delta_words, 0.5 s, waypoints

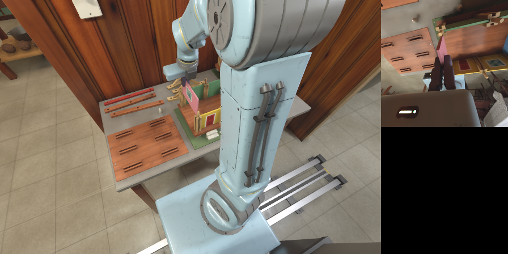R -16 413 498, -7 98 16, 91 0 41, 4. Base. Camera 611, 0 81 58, 100 0 0

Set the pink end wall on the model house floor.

R down 46 close 4 B500500500
